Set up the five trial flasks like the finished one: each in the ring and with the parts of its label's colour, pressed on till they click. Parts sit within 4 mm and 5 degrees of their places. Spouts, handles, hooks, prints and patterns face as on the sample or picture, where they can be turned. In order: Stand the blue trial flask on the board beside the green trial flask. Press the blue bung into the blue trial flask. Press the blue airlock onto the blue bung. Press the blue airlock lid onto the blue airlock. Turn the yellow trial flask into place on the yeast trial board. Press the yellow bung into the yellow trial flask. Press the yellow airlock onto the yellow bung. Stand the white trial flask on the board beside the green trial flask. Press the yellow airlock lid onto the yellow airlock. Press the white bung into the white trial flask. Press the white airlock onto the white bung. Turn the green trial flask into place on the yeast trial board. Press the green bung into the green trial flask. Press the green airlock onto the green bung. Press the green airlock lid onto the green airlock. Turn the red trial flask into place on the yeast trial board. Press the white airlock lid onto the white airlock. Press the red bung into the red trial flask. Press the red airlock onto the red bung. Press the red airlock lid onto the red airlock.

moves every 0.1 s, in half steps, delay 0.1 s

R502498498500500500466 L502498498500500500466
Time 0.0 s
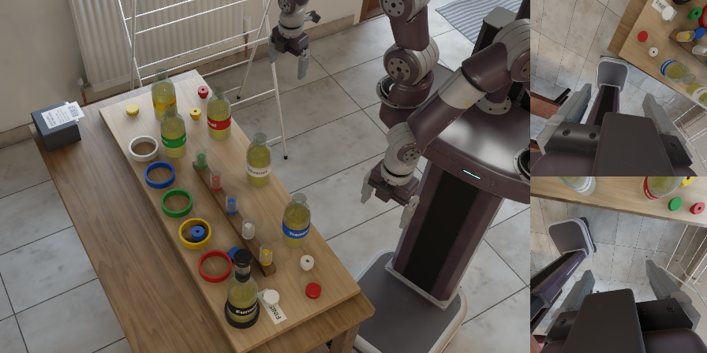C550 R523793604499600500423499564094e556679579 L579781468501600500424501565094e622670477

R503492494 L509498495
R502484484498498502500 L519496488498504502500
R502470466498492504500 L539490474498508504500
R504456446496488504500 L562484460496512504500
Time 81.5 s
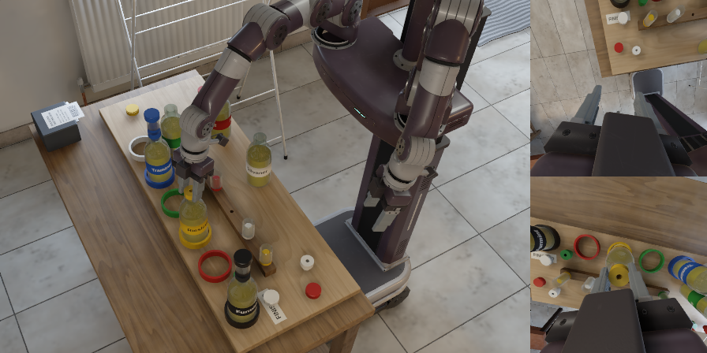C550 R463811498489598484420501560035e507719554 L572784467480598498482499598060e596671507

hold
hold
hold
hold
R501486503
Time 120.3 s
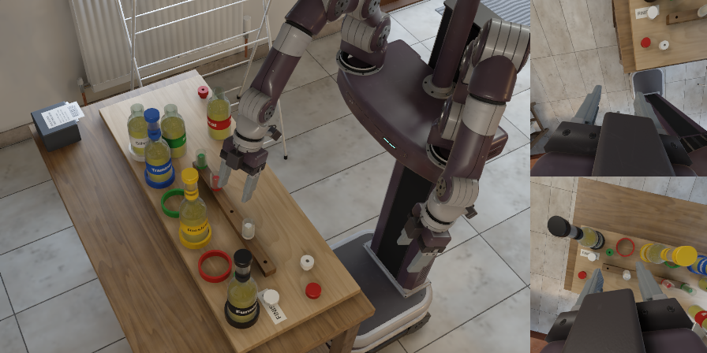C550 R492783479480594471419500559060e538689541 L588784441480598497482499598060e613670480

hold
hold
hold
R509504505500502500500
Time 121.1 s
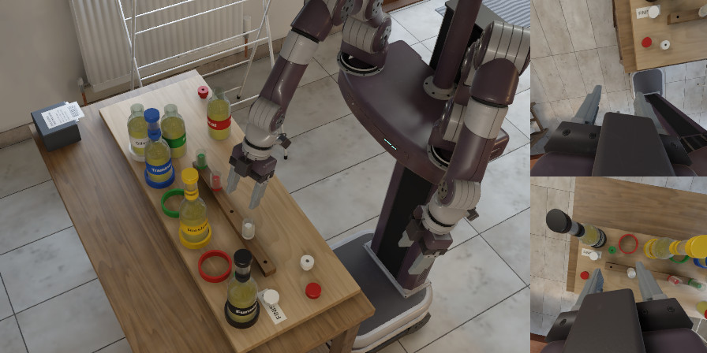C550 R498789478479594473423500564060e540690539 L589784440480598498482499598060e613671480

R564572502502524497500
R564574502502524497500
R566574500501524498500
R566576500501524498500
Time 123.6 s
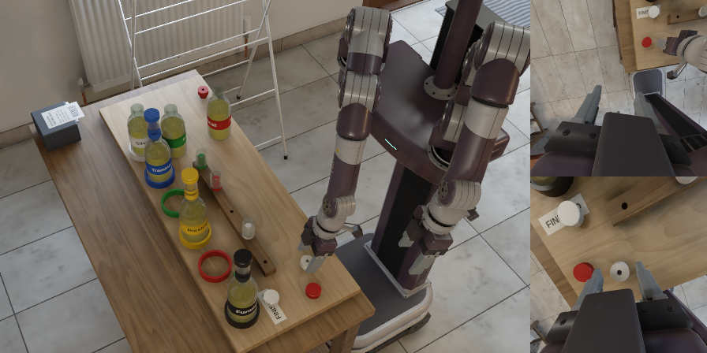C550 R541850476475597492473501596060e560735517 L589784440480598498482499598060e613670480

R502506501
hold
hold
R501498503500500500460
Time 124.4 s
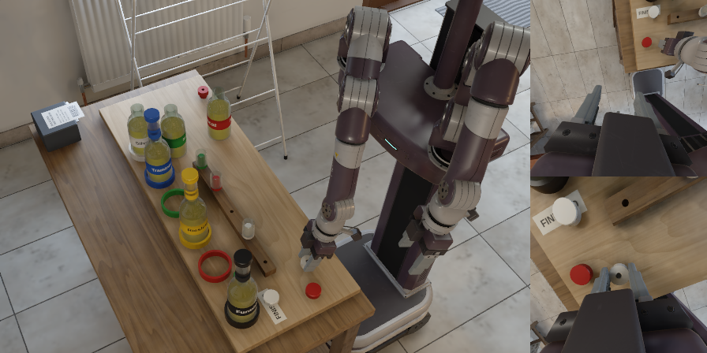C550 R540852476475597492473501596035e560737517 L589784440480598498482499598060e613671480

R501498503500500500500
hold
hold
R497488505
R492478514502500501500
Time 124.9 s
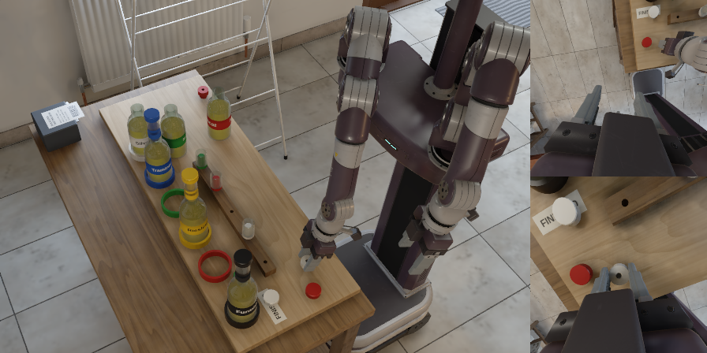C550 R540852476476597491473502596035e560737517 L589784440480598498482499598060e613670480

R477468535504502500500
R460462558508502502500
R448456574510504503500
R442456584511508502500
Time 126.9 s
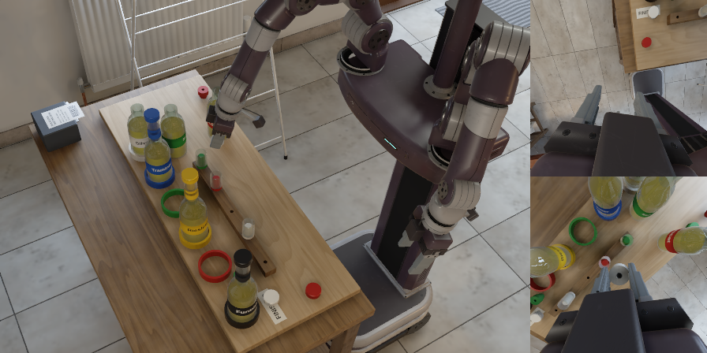C550 R473809547475596512507490599035e523696559 L589784440480598498482499598060e613671480

R411454554495504501500
R410454553
R407454549496498502500
R408458544495496501500
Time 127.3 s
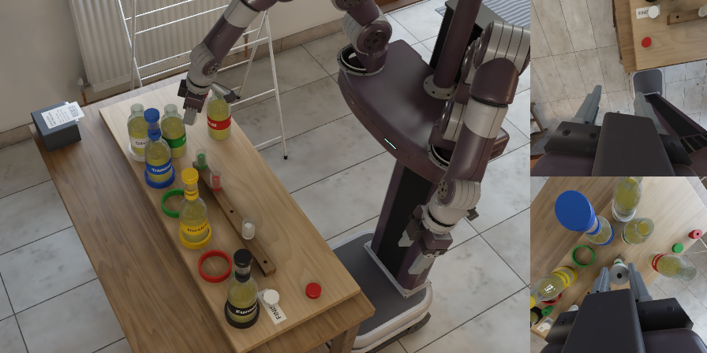C550 R454799559475596510509493599035e515694568 L589784440480598498482499598060e613671480

R408460544495496501500
R405466545495496504500
R403480544495494504500
R407500542495492501500
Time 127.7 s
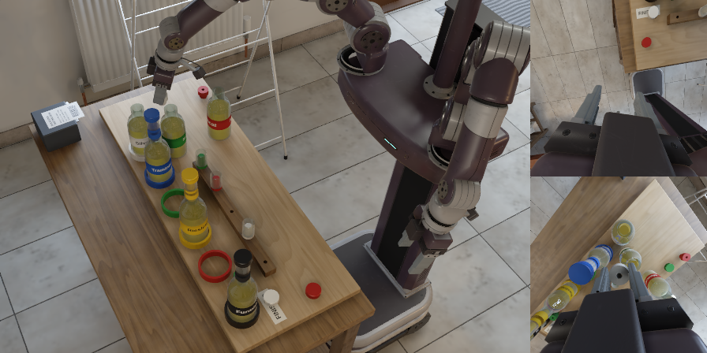C550 R433791568475597505506496600035e507700575 L589784440480598498482499598060e613671480

R425532534495490501500
R446558523496490502500
R472552511498494503500
R492534505498498503500
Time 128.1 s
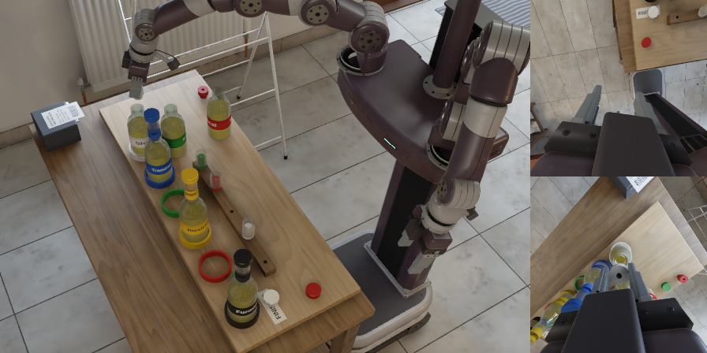C550 R417797575475597500499500600035e497718581 L589784440480598498482499598060e613671480

R502518501
R505508499
hold
hold
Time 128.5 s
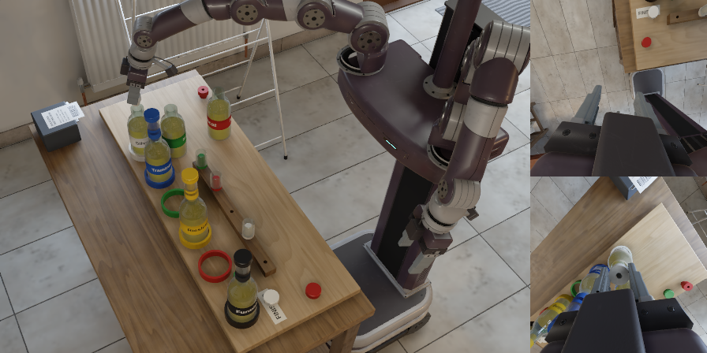C550 R415802576474596498498501600035e495722582 L589784440480598498482499598060e613671480

hold
hold
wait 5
R504498498
hold
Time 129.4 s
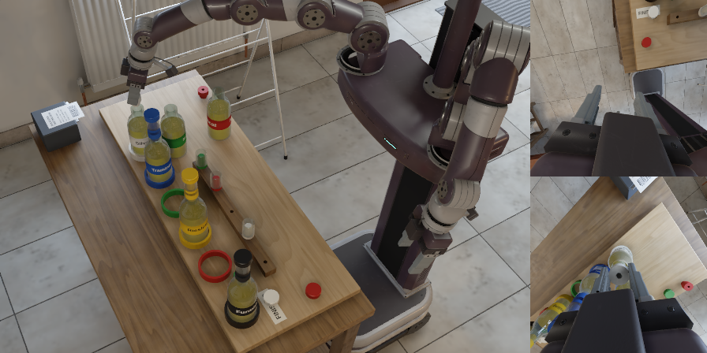C550 R415803576474596498498501600035e495722581 L589784440480598498482499598060e613671480

hold
hold
R504504500499500502500 Le502508508
R505512499
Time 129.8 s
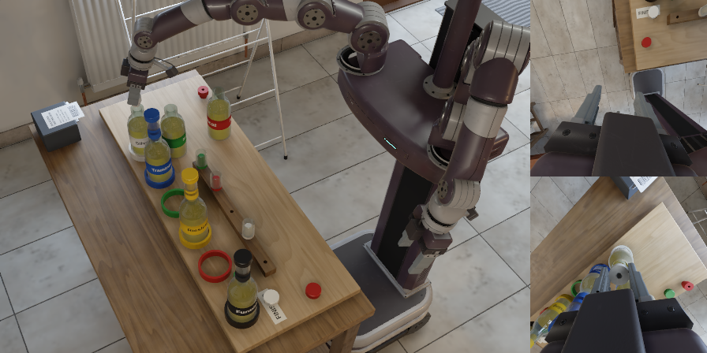C550 R416803576474596498498501600035e496722581 L589784440480598498482499598060e613671480

R507516500497500501500
R503514499
R502516501
R502510501
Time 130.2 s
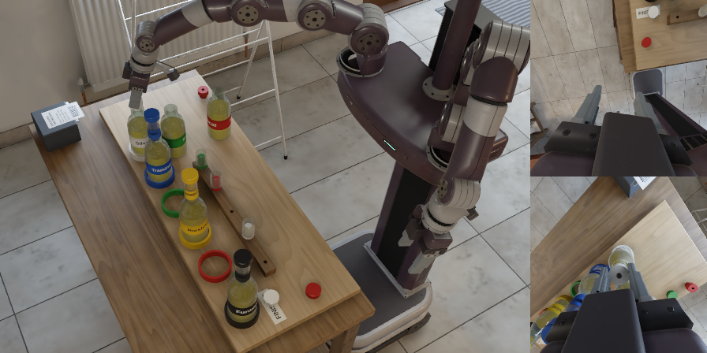C550 R416806575473596497498503600035e496724582 L589784440480598497482499598060e614671481

R504504500
R503500499
hold
hold
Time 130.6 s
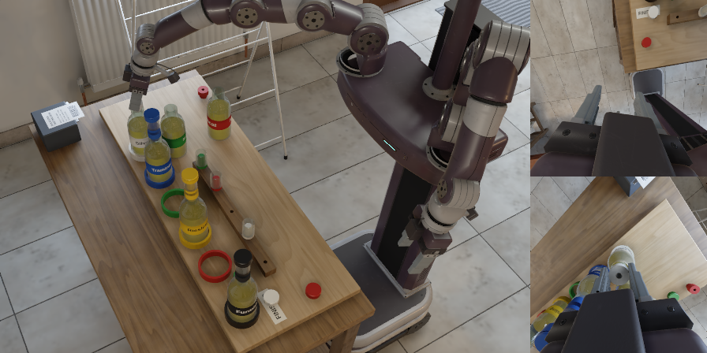C550 R416808576473596497498502600035e495725582 L589784440480598498482499598060e614672481

R503504499
R503512499
R503520499
R503524499
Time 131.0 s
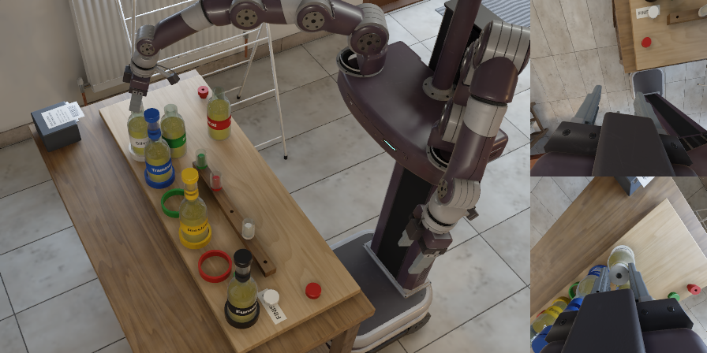C550 R416809575473596497498503600035e495726582 L589784440480598498482499598060e614672481

R503530499
R503536499
R503536499
hold
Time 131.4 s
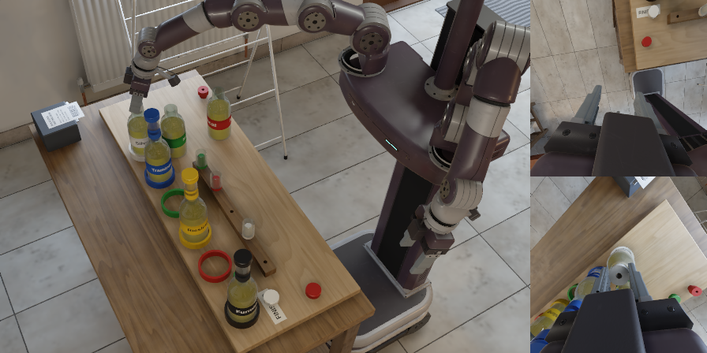C550 R416810576471596498499502600035e495728581 L590784440480598498482499598060e614672481

hold
hold
R504518498
R505506499
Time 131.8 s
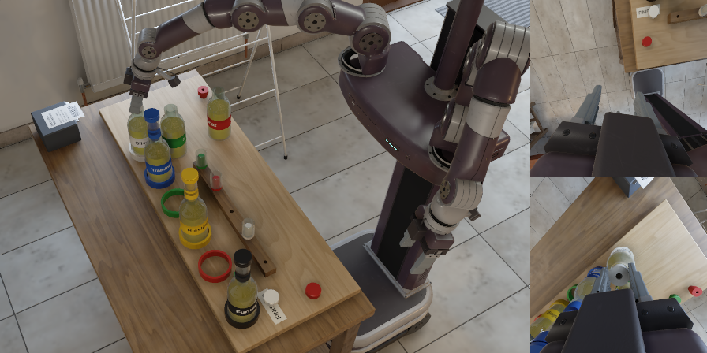C550 R416811576471596498499502600034e495728581 L590784440480598498482499598060e614672481

R505500499
R505496499499498497526
hold
hold
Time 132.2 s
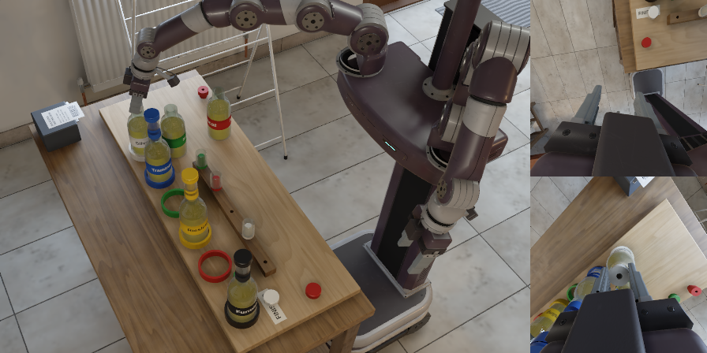C550 R416811576472596498498501600043e495726581 L589784440481598498482499598060e614672481

hold
hold
hold
R507486500
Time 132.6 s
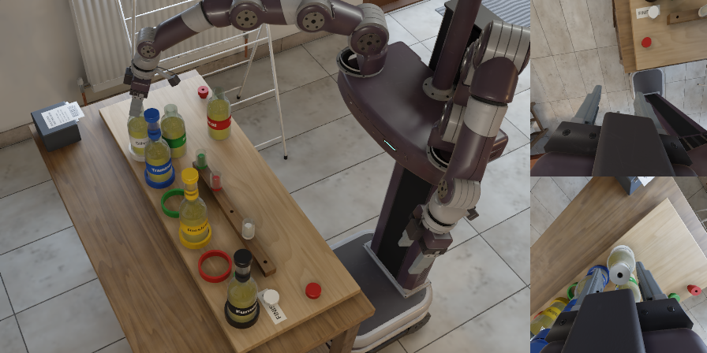C550 R416810575473596498498502600060e495726581 L589784440480598498482499598060e614671481

R517474499502504501500
R549474497506510501500
R580482495512516500500
R603494492514518499500
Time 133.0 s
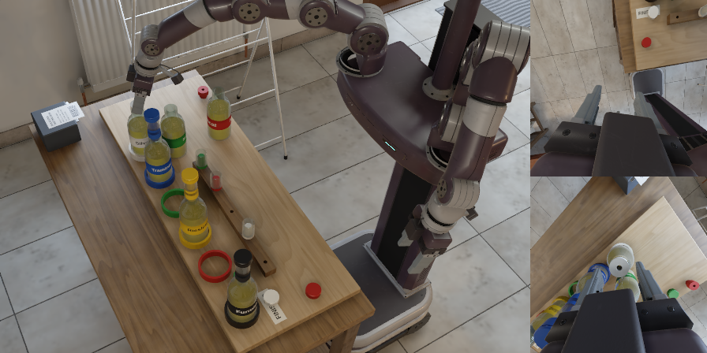C550 R421807575472596500501500600060e498718580 L589784440480598497482499598060e614671481

R611506490514518499500
R613514487512518500500
R611520483506516501500
R610522478503514499500
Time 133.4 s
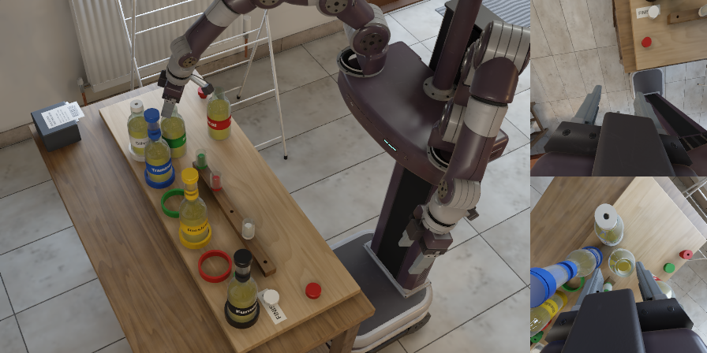C550 R443808573472595513515491598060e508704575 L589784440480598498482499598060e614672481

R606522468501510498500
R600522458500508500500
R597524449
R591524438500500500500
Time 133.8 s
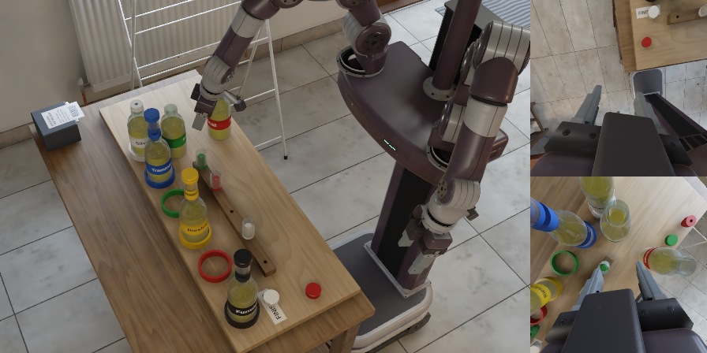C550 R466813566472595516523490597060e519700569 L589784440480598498482499598060e614672481

R585524430502496501500
R572524420499492502500
R563526412497490501500
R554524404495490501500
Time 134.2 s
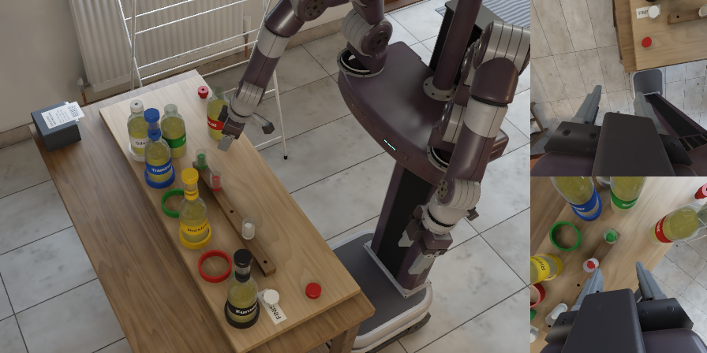C550 R484818551471594516521490597060e530703560 L589784440480598498482499598060e614672481

R545524399495488501500
R536522395492490502500
R529522391492492502500
R522520390492494502500
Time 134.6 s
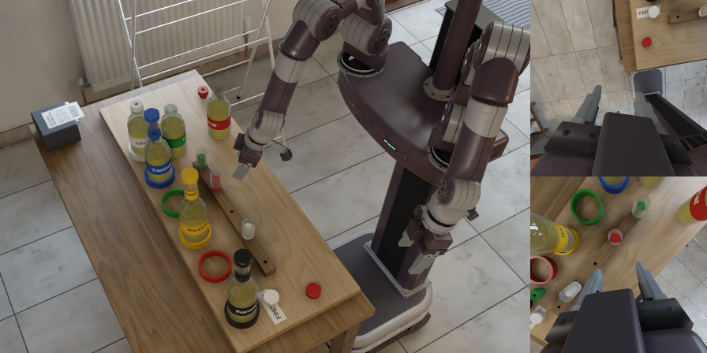C550 R494823530468594511514493599060e536709549 L589784440480598498482499598060e614672481

R518520389492496502500
R517522395492498502500
R515522406492498502500
R510518434
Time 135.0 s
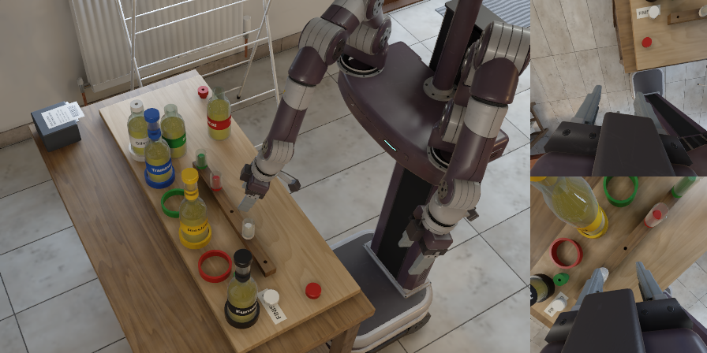C550 R498828506467594506511498599060e539716536 L589784440480598498482499598060e614672481

R507514462495500501500
R503508483
R500502493
hold
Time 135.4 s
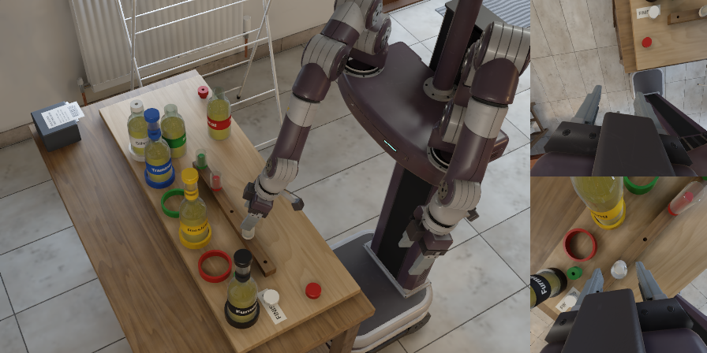C550 R500831496466594503511501599060e540722531 L589784440480598498482499598060e614672481

hold
hold
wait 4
R500498504
hold
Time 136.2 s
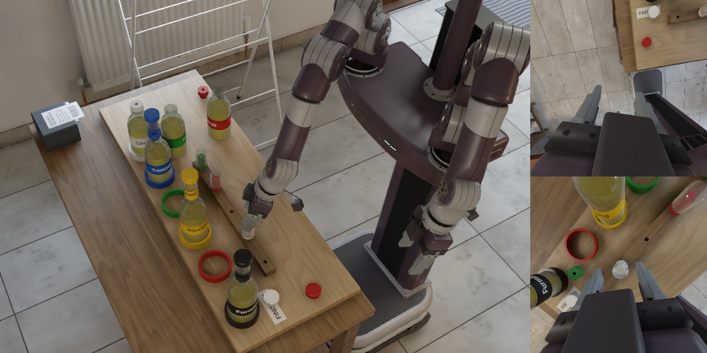C550 R500832496466594503511501599060e540722531 L589784440480598498482499598060e614672481

R500498504
hold
hold
R499510502
R498524503
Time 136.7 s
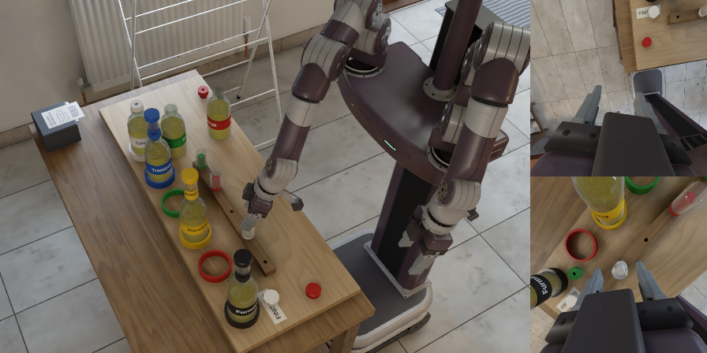C550 R499832496466594502511501599060e540722531 L589784440480598498482499598060e614672481

R498540503
R501552503
R501542503
R501526503
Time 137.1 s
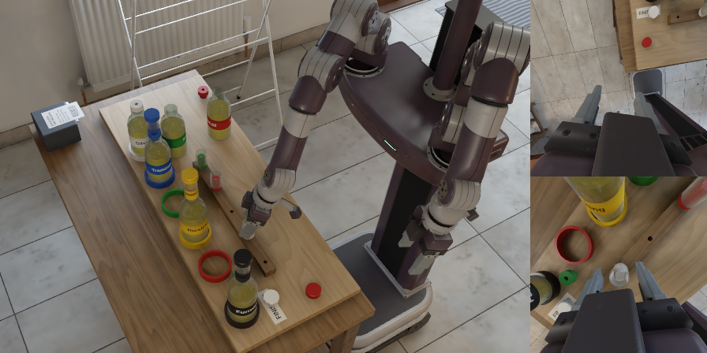C550 R499841496466594503511501599060e539729530 L589784440480598498482499598060e614672481

R501512503
R501506503
hold
hold
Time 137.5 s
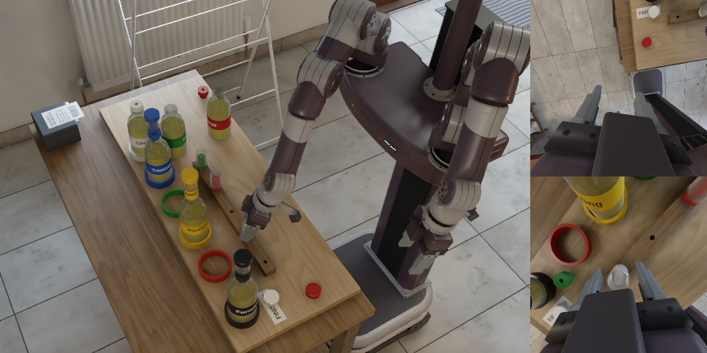C550 R499844496466594503511501599060e539733529 L589784440480598498482499598060e614672481

R502498501500500500460
R501498503500500500460
R501498503500500500461
hold
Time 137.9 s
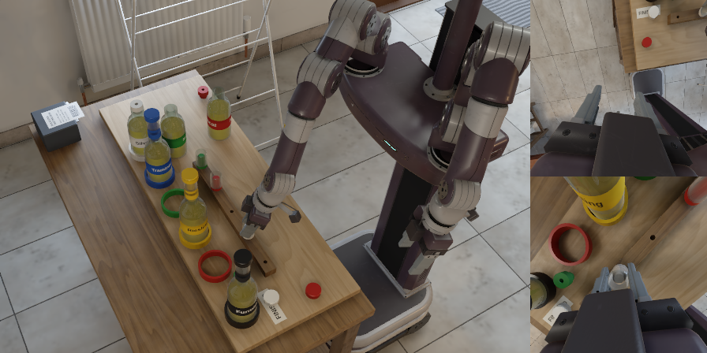C550 R499844496466594503511501599033e539733529 L589784440480598498482499598060e614672481

hold
hold
R501486503
R501472503
R499464506
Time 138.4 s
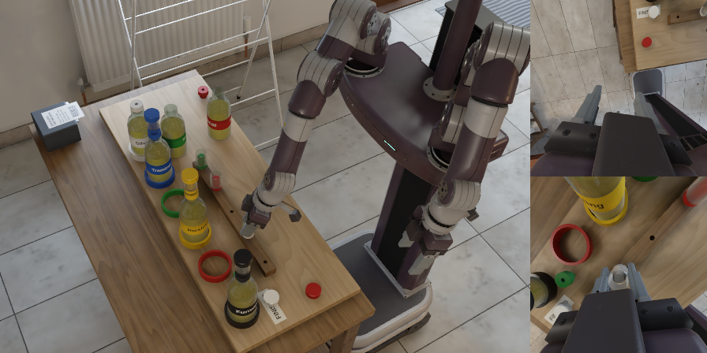C550 R499842496466594503511501599033e539732529 L589784440480598498482499598060e614672481

R497460512
R487460532
R474458554
R464456572
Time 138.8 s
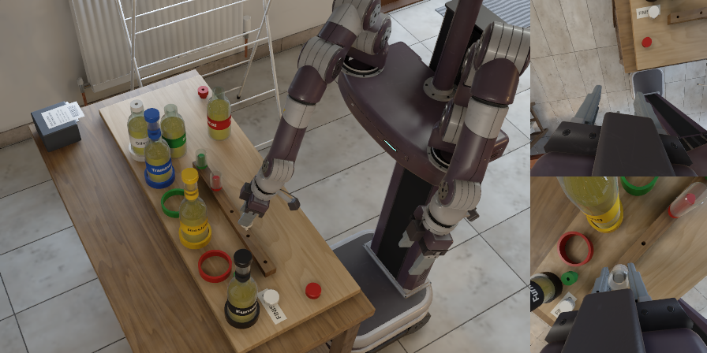C550 R497834500466594502511501599033e539724532 L589784440480598498482499598060e614672481

R461454584500502500500
R459452587500504500500
R457452586502504501500
R454454584502504501500e475454545 Le500502500
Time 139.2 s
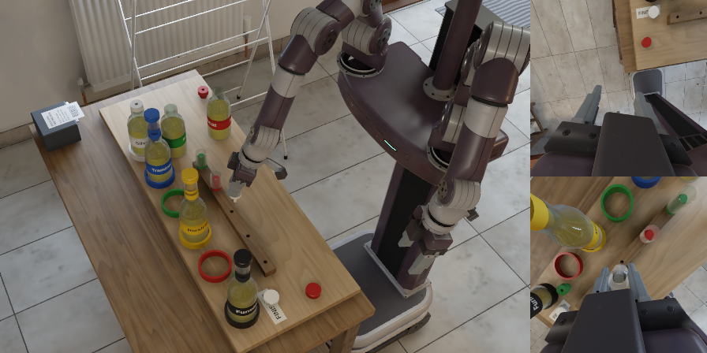C550 R488824518466594502512502599033e535713544 L589784440480598498482499598060e614672481

R450452582502504501500
R447452580502506501500
R443452578
R440450576503504499500
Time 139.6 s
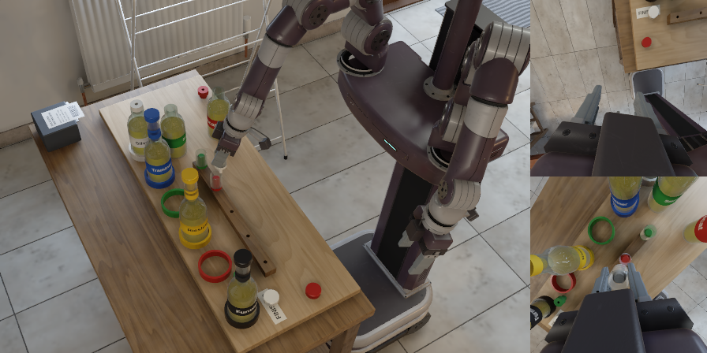C550 R476814535466594503515502599033e529704554 L589784440480598498482499598060e614672481

R438450572
R432450569
R430452565
R428452561500498500500
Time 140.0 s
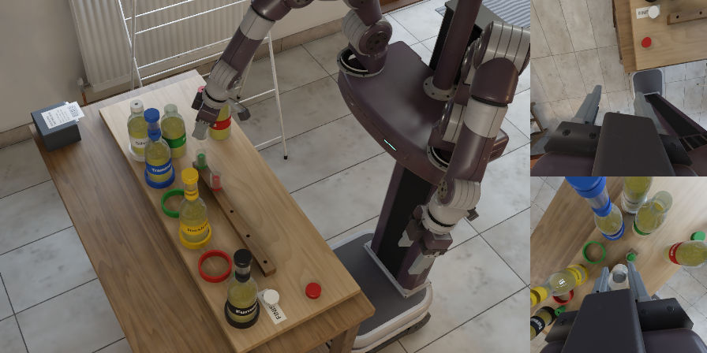C550 R462804550466594505516501599033e523696564 L589784440480598498482499598060e614672481

R424450557
R423452554501496503500
R422452548501492503500
R419452545501490503500
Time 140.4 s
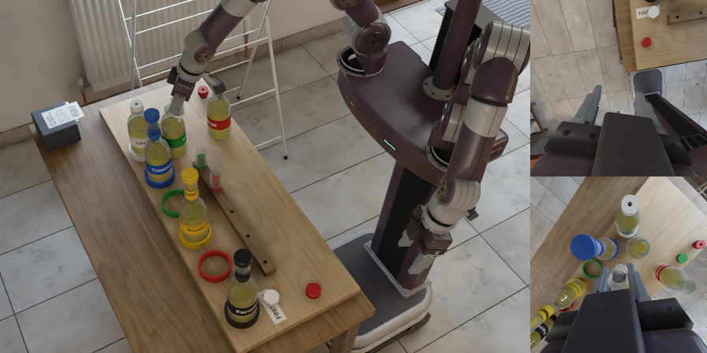C550 R445793562466594504514501599033e516693571 L589784440480598498482499598060e614672481

R416454542502490501500
R413460543500490500500
R412470540499488502500
R423496535501488503500
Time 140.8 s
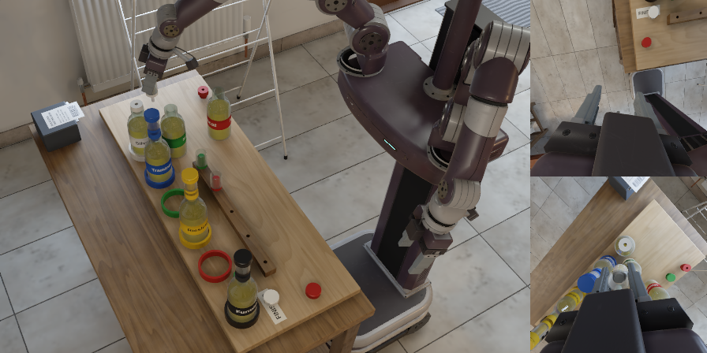C550 R426784571466594501506501600033e509698578 L589784440480598498482499598060e614672481

R440522529501488503500
R466530517501492503500
R490524505
R502514501
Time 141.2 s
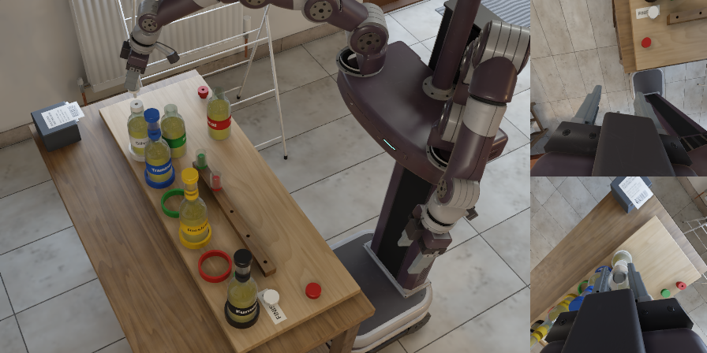C550 R415789576465594498499501600032e500710581 L589784440480598498482499598060e614672481

R505506499
hold
hold
hold
R502498501
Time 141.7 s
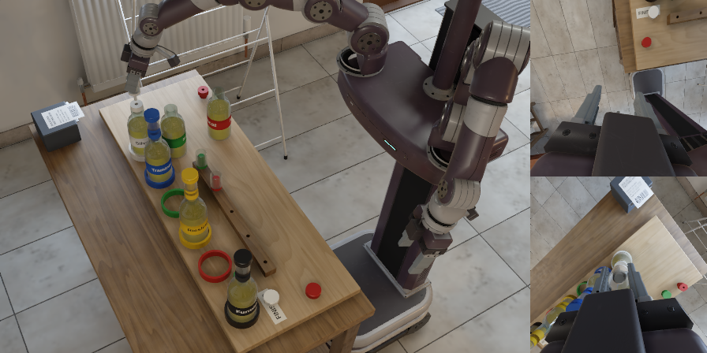C550 R415790576465594499499501600032e500711581 L589784440480598498482499598060e614672481

hold
R503496499
hold
R503498499500498500500
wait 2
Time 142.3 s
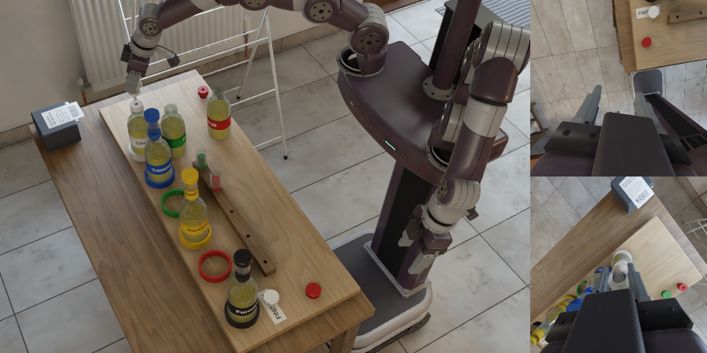C550 R415790575465594499498501600032e500711581 L589784440480598498482499598060e614672481

R504508500
R504518500
R503522499
R502520501
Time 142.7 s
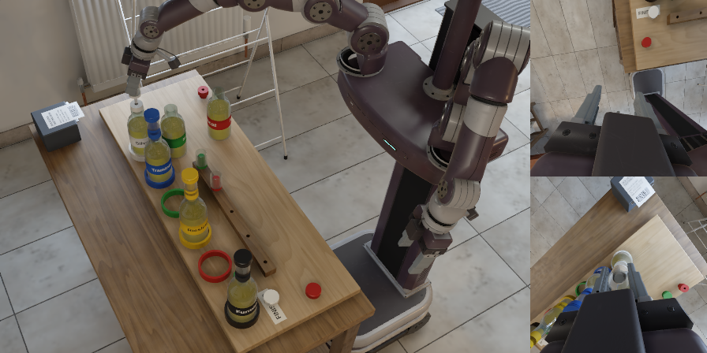C550 R415793575465594498498501600032e500712581 L589784440480598498482499598060e614672481

R502516501
R503516499498502499500
hold
hold
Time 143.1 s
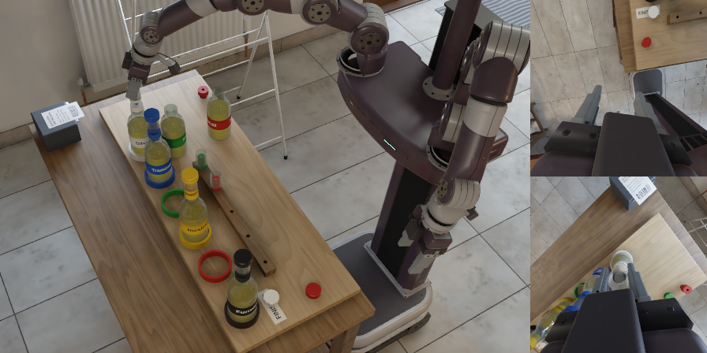C550 R415797576465594498499501600032e499714581 L589784440480598498482499598060e614672481

R504498500
hold
R503500499
R503506499
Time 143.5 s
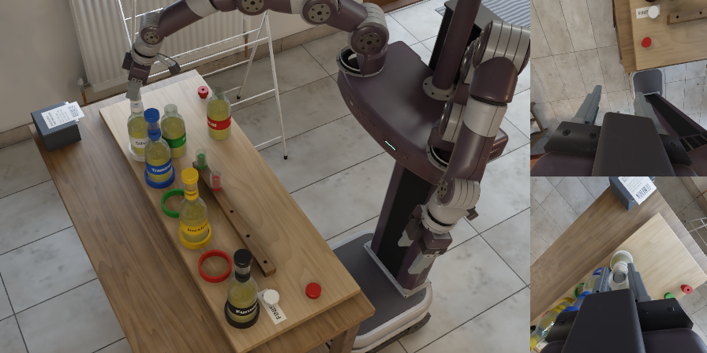C550 R415797576465594498499501600032e499714581 L589784440480598498482499598060e614672481

R503516499
R503524499
R501526498
R500534500
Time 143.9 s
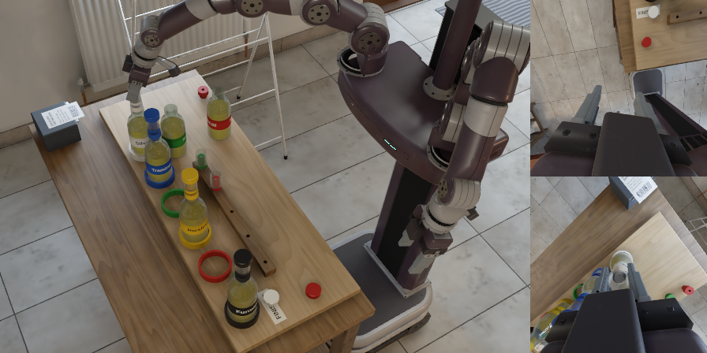C550 R415799576465594499499501600032e498716581 L589784440480598498482499598060e614672481

R500542500
hold
R498542499
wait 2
R500524500
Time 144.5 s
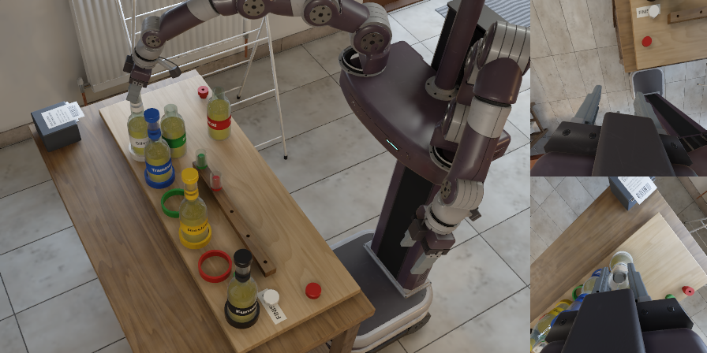C550 R415799576464593499499501600032e497718581 L590784440480598498482499598060e614672481

R503510499
R503502499
R503498499499498497528
hold
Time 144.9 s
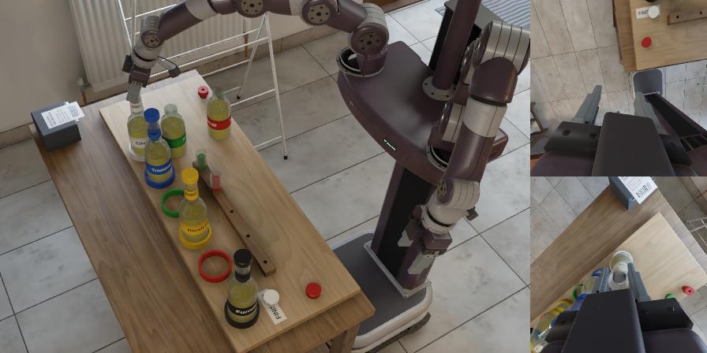C550 R415799576465594499499501600035e498716581 L589784440480598498482499598060e614672481

R503494499
hold
hold
hold
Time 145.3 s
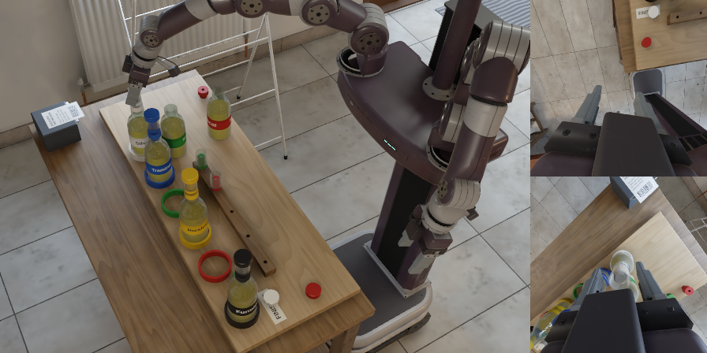C550 R415799575466594498498501600060e498716581 L589784440480598498482499598060e614672481

hold
R503486502500504500500
R506470501501508498500
R521450501500516496500
R538440502500524493500
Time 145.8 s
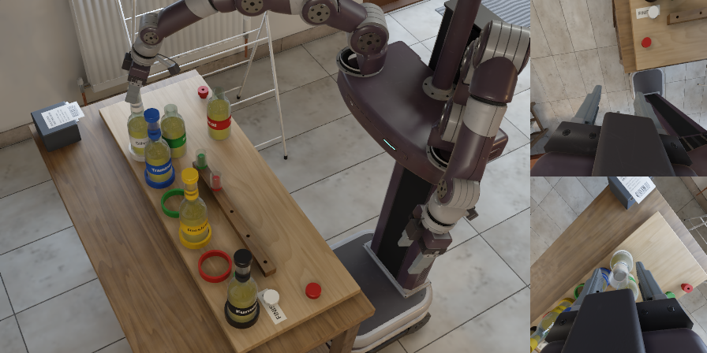C550 R415796576466594500501501600060e499714581 L589784440480598498482499598060e614672481

R568452504499530490500
R591480504497532489500
R590520503497534489500
R575556503497534489500
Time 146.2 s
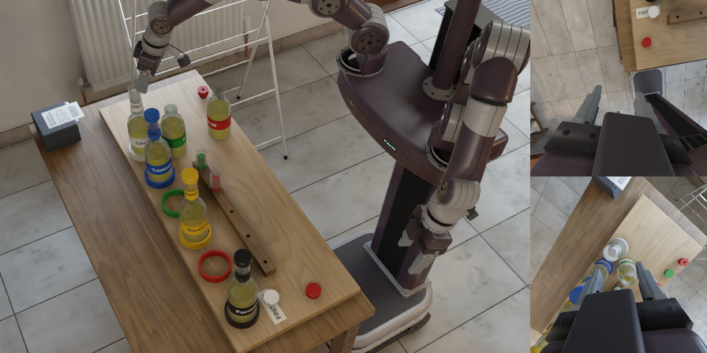C550 R428788576472596505521501598060e506701580 L589784440480598498482499598060e614672481

R550576502497532489500
R528578500496528491500
R513558501497518493500
R508534502498510496500
